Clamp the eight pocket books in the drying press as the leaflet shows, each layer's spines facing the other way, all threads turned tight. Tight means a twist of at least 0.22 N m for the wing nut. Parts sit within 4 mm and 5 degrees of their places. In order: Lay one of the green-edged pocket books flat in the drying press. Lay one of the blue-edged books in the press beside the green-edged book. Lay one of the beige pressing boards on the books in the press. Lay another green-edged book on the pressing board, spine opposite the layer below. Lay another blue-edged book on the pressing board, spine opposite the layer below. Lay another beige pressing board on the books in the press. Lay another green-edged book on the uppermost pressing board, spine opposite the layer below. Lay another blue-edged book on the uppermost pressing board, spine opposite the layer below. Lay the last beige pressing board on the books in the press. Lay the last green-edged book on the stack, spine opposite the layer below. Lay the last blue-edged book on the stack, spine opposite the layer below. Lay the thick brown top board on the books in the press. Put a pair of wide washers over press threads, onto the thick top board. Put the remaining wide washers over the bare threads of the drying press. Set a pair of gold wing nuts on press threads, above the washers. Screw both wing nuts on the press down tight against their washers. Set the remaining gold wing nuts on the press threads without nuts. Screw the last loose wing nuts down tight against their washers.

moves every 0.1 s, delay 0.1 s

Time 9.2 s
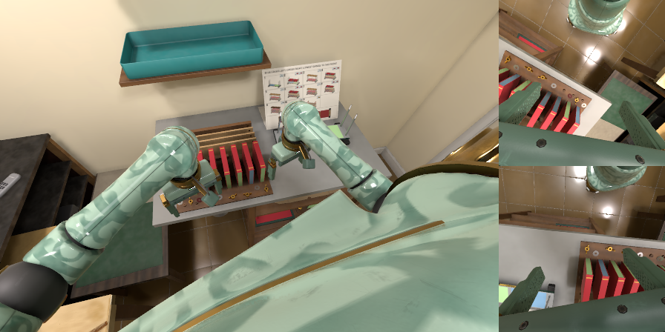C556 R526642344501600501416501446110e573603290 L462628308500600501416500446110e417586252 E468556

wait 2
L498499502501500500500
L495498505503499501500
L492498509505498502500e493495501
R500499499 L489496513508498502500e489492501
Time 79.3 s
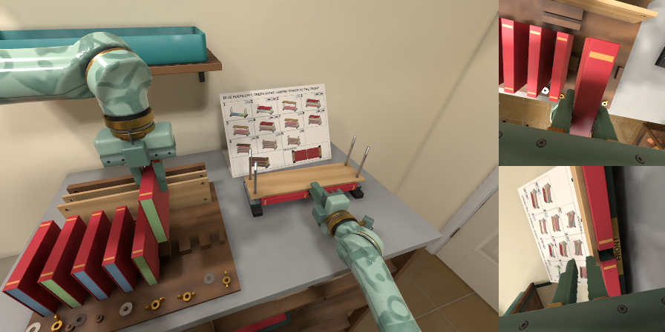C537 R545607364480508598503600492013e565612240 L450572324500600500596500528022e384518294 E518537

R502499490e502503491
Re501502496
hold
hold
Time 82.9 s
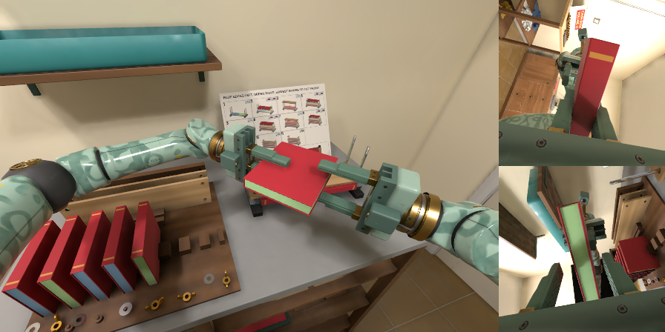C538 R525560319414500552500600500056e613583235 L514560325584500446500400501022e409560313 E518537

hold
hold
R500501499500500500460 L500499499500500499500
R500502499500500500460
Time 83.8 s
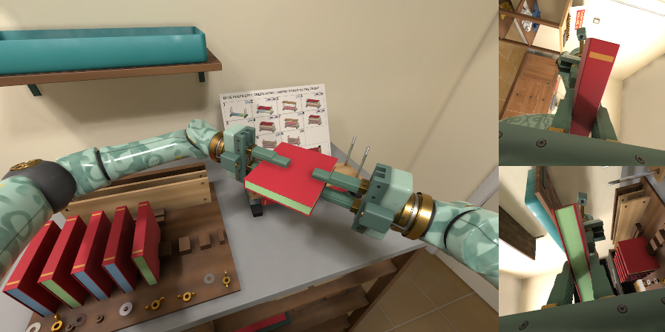C537 R524561319415500552500600500021e613583236 L514560325584499446500400500022e409561313 E518537

hold
L499499500500500500516
hold
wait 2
L496500501
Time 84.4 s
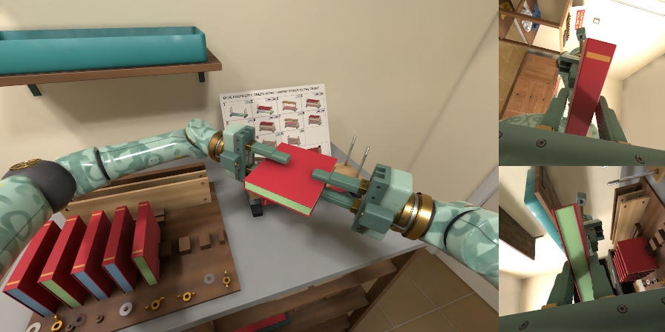C537 R524561319414501552501600500021e613583236 L514560325584500446500400500038e409560313 E518537

L489499506
R501500502501501501500 L478501513500499502500
R503503507500503501500 L467505520500498506500
R507510517499507500500 L464512520502495512500
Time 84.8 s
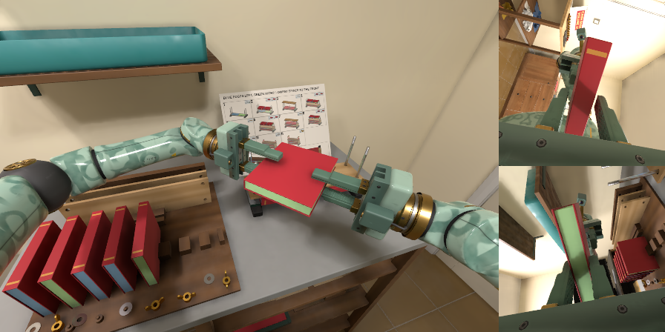C537 R525562320415500553500600500021e613583236 L507561330585502447502400500038e404559311 E518537

R513517528499511499500 L468519515503492520500
R519523535499514499500 L469525509504490526500
R523526538499516499500 L468527504504489528500
R525527538499516500500 L464528501504489529500
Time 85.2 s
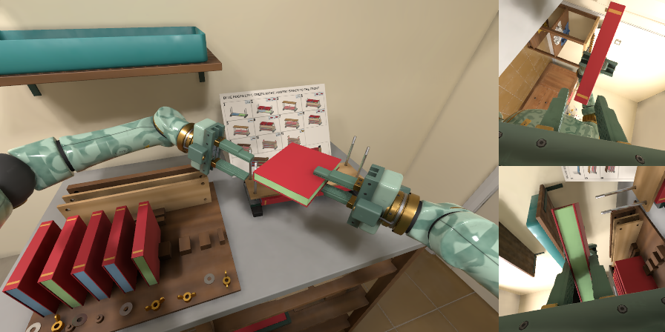C537 R530569331423502564502600498021e611584237 L495568335586525456527404498038e396553308 E518537

R526528537498516500500 L460527498504489529500
R528528536498517499500 L456525496505488529500
R530528535499518499500 L452523493505488529500
R531528533499517499500 L448519490504489529500
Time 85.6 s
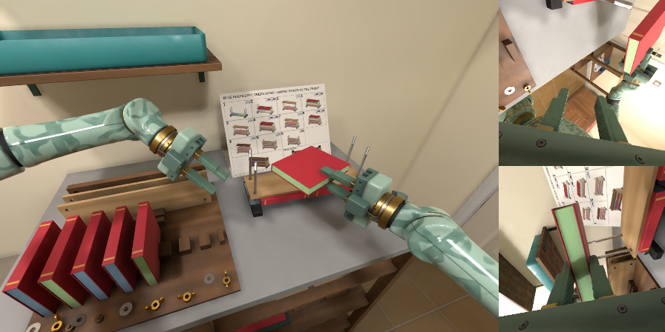C537 R543582349444506582502600495021e603593240 L475581335572566476568427503038e382543297 E518537

R532529532498517499500 L445516487504489530500
R533528530498517499500 L443512484504489530500
R533528527499517499500 L441508480503489530500
R528523522499515499500 L441504475503489529500
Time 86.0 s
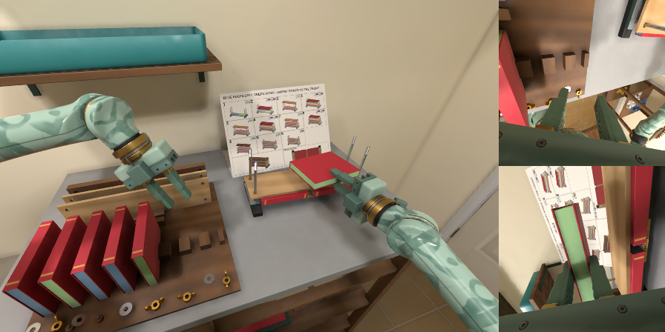C537 R557595363465509593503600491021e591600242 L451588329541591491591461514038e373540286 E518537

R520516514499511500500 L442500472503490528500
R511508507500506500500 L452498474503491524500
L467497479501494517500
L481497487500497510500
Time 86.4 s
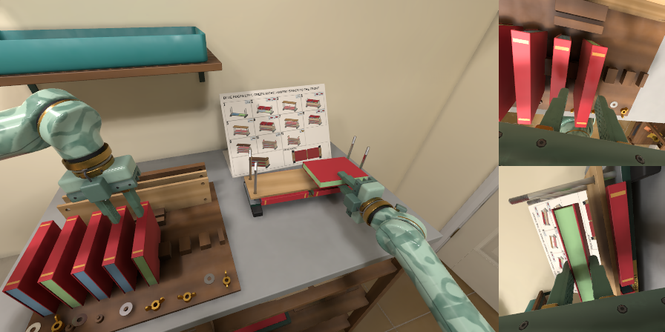C537 R564601368478510597502599490021e585603244 L429588319506600500596494528038e367541276 E518537

hold
hold
L500500499
hold
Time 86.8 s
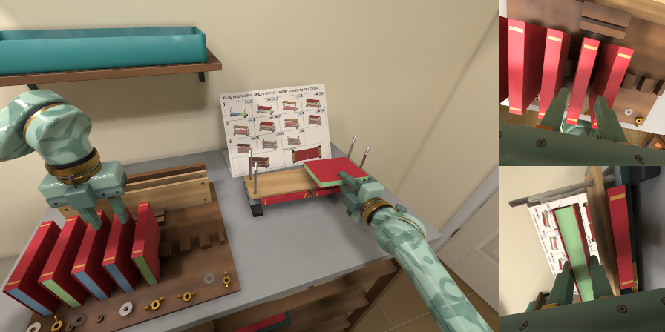C537 R564601368478510597502599490021e585603244 L426588317501600500596499529038e367541275 E518537

hold
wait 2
R500497499
L500499499
hold
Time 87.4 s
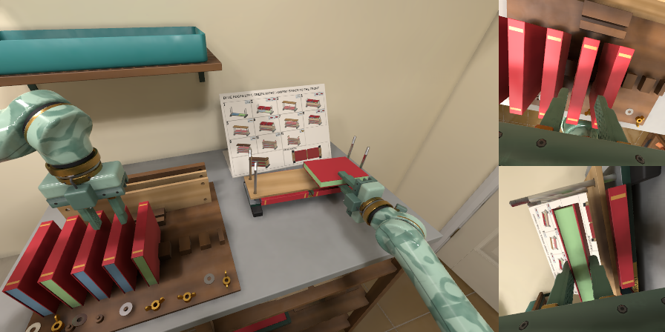C537 R564601368478510597502599490021e585603244 L426588317501600500596499529038e367541275 E518537

hold
R500501500 L499506499
R501504501501499500500 L499513500500501501500
R502509501 L499520500
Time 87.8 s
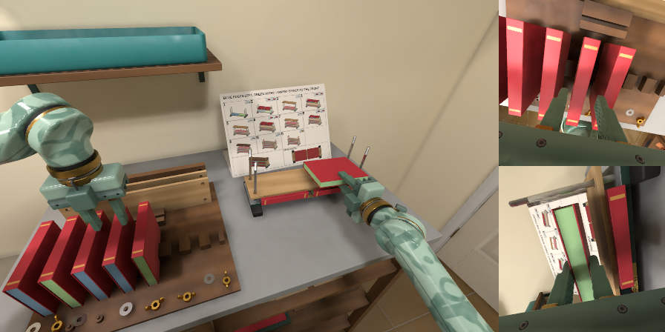C537 R564601369478510597502599490021e585603244 L426590317500600500596500529038e367541275 E518537

R504512500501499500500 L499526500500501500500
R502510499 L499526499
R501507499501499500500 L499523498
L499516499
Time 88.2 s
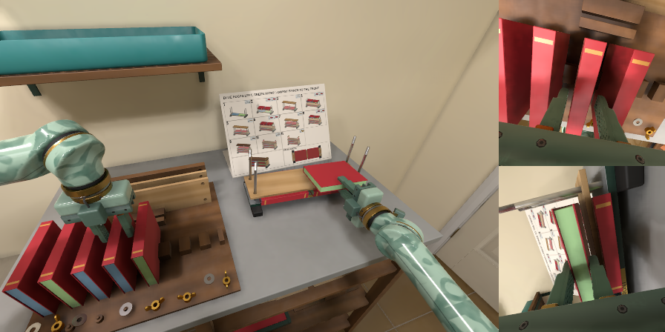C537 R565607369476510597502600491021e589601244 L426601317500600500596500528038e367542275 E518537

L500510499
L500504499
L500501499
hold
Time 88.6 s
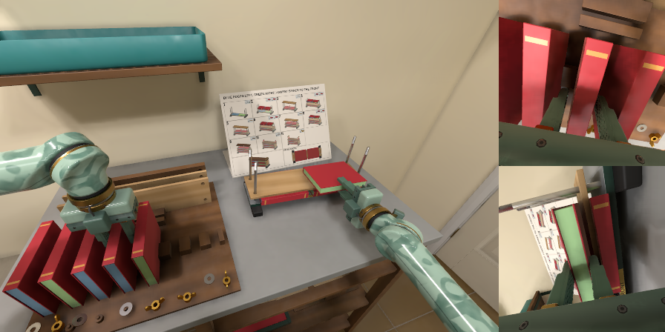C537 R565607369476509597503600491021e589600244 L426604317500600500596500528038e367543275 E518537

hold
hold
hold
R500500499
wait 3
R500500500500500500535 L500499500500500500462
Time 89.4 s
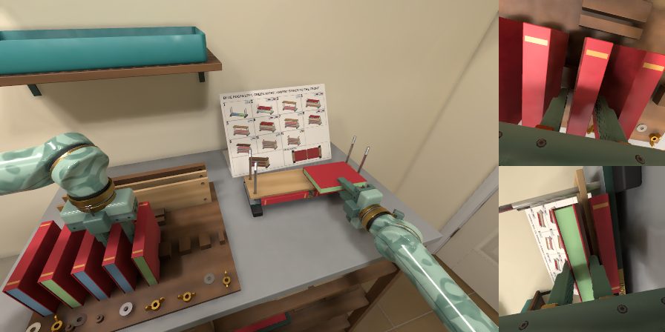C537 R565607369476509597503600492021e589600244 L426604317500600500596500528038e367543275 E518537

hold
hold
R499499499
R500499496 L500495500
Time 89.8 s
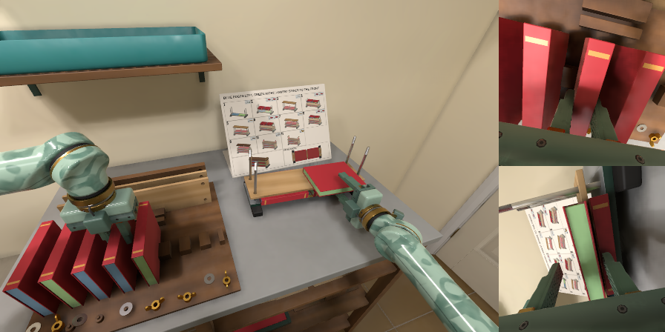C537 R565607369476509597503600492056e589600244 L426604317500600500596500528022e367543275 E518537

R502499492 L500486500
R504498486 L500470499
R504495479499501500500 L501452499
R504490484e493513484 L501442500
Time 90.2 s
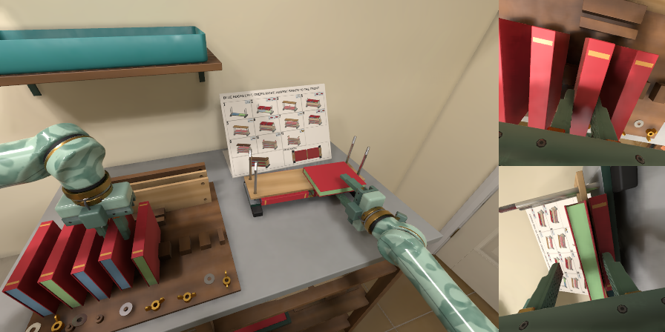C538 R566607366476509597503600491056e590602241 L426598317500600500596500528022e367542274 E518537

R501486497499502500500e489508497 L500439500
R498488510e490501510 L501448501
R495493518 L501463501
R495498519 L501479500
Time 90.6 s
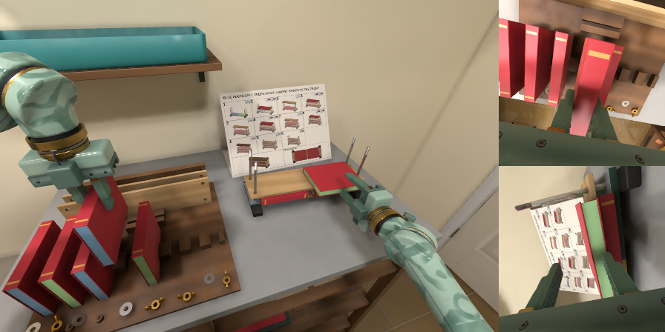C537 R566602365478510597502599490056e586604241 L426572317500600500596500528022e369538278 E518537

R496498514
R499499507 L500497499
R499499503
hold
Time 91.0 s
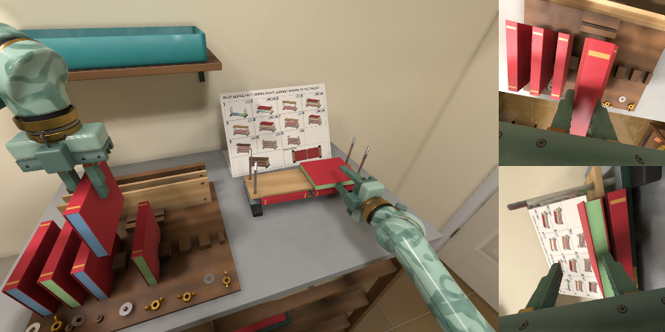C537 R565601370478510597502599490056e585602245 L426569317500600500596500528022e369537279 E518537

hold
R500500499
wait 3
R501500499
hold
hold
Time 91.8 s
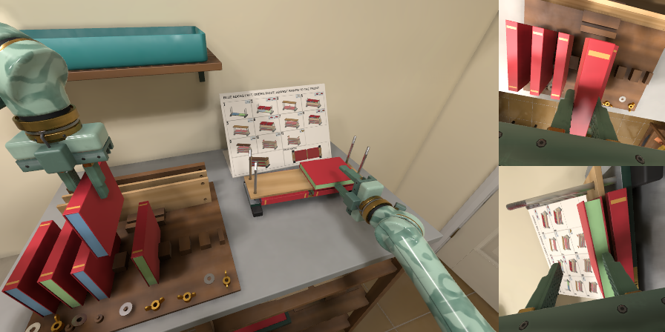C537 R565602370478510597502599490056e585602245 L426569317500600500596500528022e369537279 E518537

hold
R499499501 L506499501501501495500
R499500502 L514499503501502490500
L527499505501503482500
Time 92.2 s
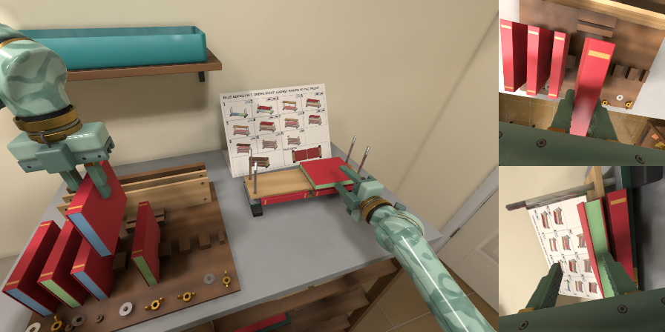C537 R565602370478510597502599490056e585602245 L428569318505600500596495527022e369537278 E518537

R500499499 L539499507501504474500
R501496493 L548499509501505470500
R500491485 L551498509500506468500
R493482473501498500500 L554496508499507468500
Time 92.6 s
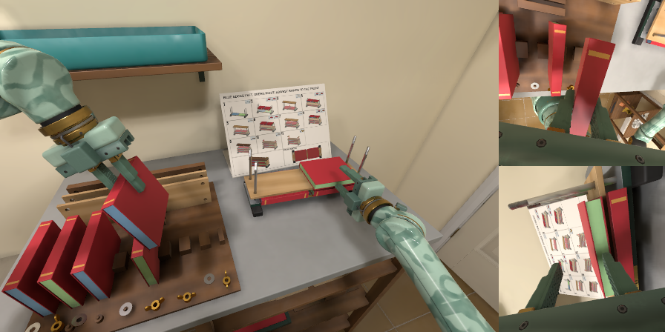C537 R565601368478511597502599490056e585603244 L445569321541591499590460519022e368539277 E518537

R486473464502496500500 L556494508499507468500
R478466459503492501500 L558493507498508468500
R472463459503488501500e518500480 L558491506497509468500
R470463457503484501500e529490483 L558489506496510468500
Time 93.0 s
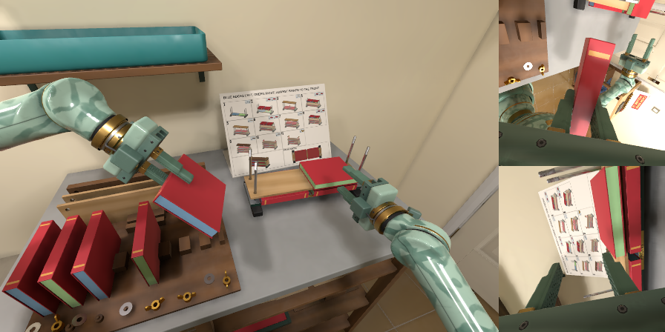C537 R557589353471508595502600493056e587607235 L469567324577563489564424511022e371541283 E518537

R470463454503480502500e540480485 L558488505496510469500
R470463451503476502500e549468487 L558486504497512470500e534520537
R471465450502474502500e552458490 L556485502498514472500e542525538
R475467451502473502500e548454492 L551487502500516475500e548528536
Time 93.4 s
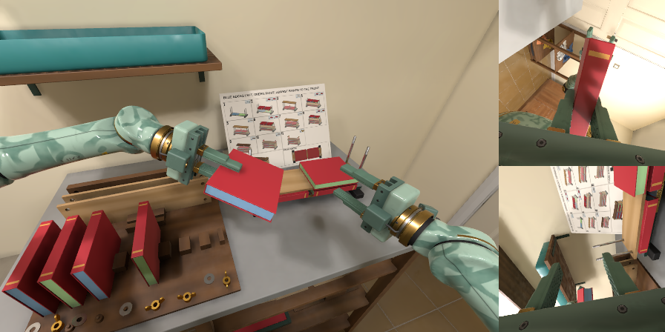C537 R543572331440503580502600497056e606596227 L497562326592519467523403507022e387550302 E518537

R478471453502473501500e529470494 L544491501502516478500e551528531
R478475464502477501500e508489502 L532495501503513485500
R475479476502481501500 L520498500503509491500
R472487493501487501500 L509499500503505496500
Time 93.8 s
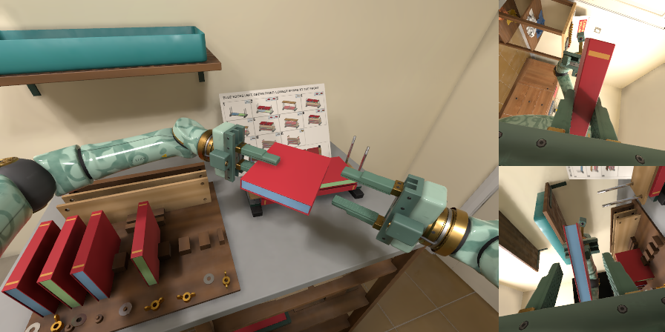C537 R535563317419501559500600499056e613588226 L510560327587501450502400501022e402558311 E518537

R472494506
R478498510
R487499507
R494499503
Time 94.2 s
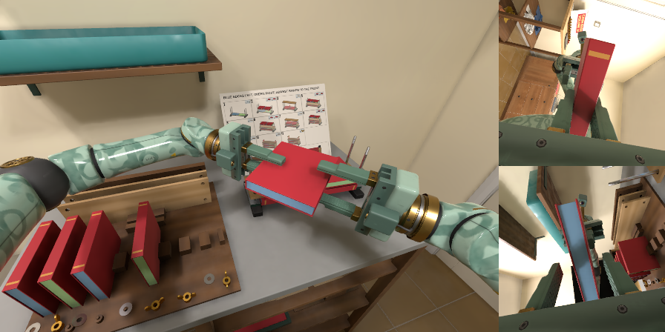C537 R524560319415500553500600500056e609589235 L512560327585501448501400499022e407559312 E518537

L500498499499500499500
hold
L500499499
R500500499500500500460
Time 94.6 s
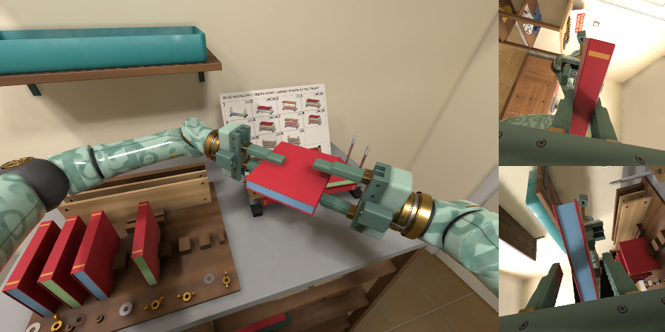C537 R524560319415500553500600500056e608589236 L512560327585500448500400500022e407559312 E518537

R501500499500500500460
R501500500500500500460
R501500500500500500476
hold
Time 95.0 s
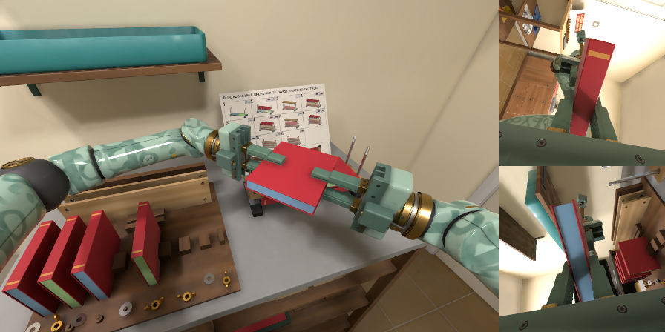C537 R524561319415500552500600500021e608589236 L512560327585500448500400500022e407559312 E518537

hold
R500499499501500500500 L499500499500500500516
hold
hold
hold
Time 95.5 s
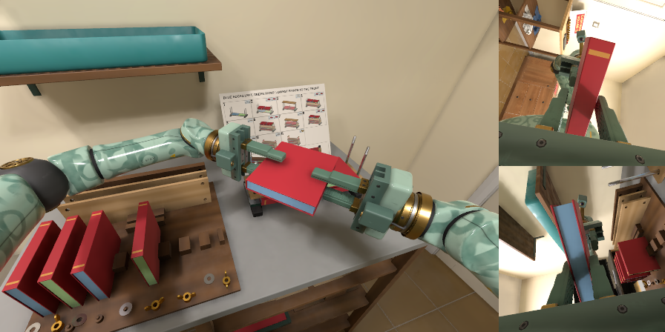C537 R524561320415500552500600500021e608589236 L512560327585500448500400500038e406559312 E518537

L497499502
L490499506
R502500502 L478500508502501501500
R505503506500502500500 L464503508505502503500
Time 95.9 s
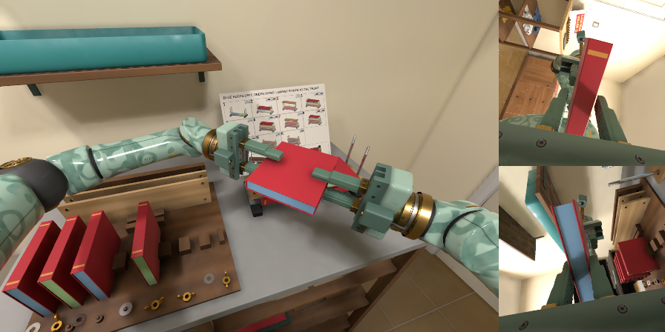C537 R524561319415500552500600500021e608589236 L510560328585500448500400500038e406559312 E518537

R511508513500505500500 L455507500509504507500
R518515523499509500500 L452512485515507511500
R521520532499512500500 L453517476519510515500
R522525537499514499500 L452522477522511517500
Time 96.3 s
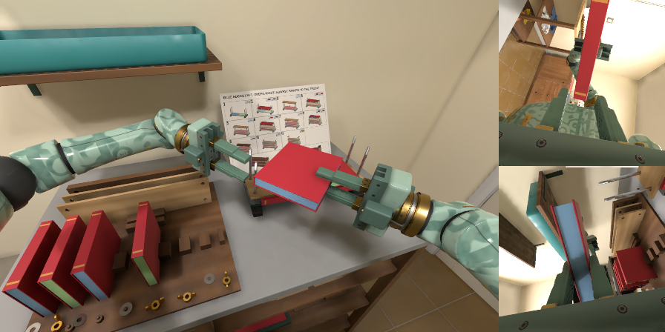C537 R529565325419501558501600499021e608590235 L493563328582515445509401487038e396554307 E518537

R518528539499516499500 L451525484523511518500
R514529539498518499500 L449526492523511519500
R508529536498518499500 L449526499523512519500
R503528532499518499500 L448525507523512518500
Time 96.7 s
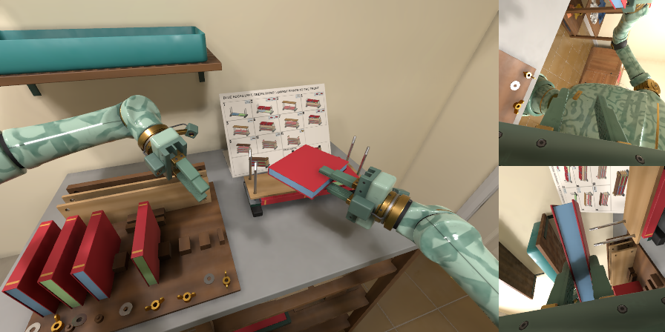C537 R537577342434505575502600496021e602594238 L472573321565553445529416454038e385547300 E518537

R497527529499518499500 L447523514523512518500e489485489
R491526525499519499500 L446520521523511519500
R484525520499519499500 L447518528523511519500
R478522514499518500500 L448516534523511519500
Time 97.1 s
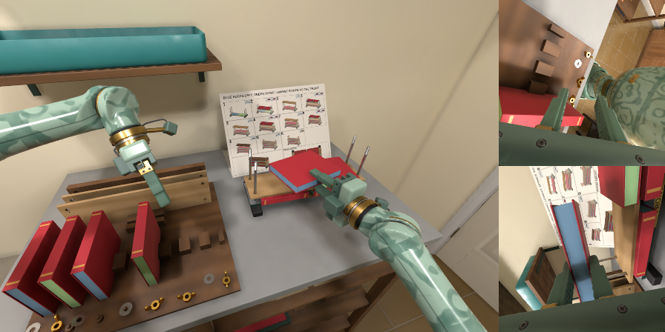C537 R537590355457508590503600493021e581607240 L450584327539583460538446425038e380541295 E518537

R476517509499514500500 L451513540523511518500
R480511504499510500500 L455510545522511518500
R487505501499506500500 L463507543520509516500
L476504532514506511500
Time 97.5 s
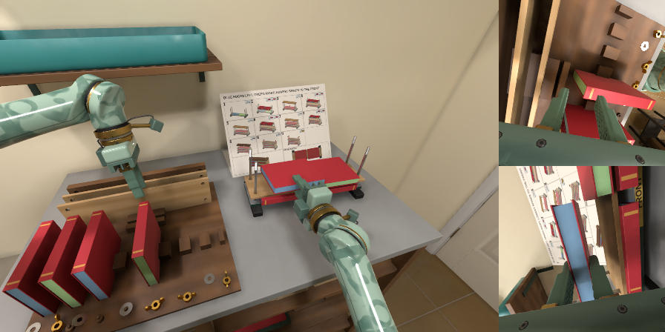C537 R527599360477511597502599489021e549613238 L427590346508599490533488406038e379539294 E518537

R498499499 L487502519508504506500
L495500508504502503500
R500498499501500500500
L500499500
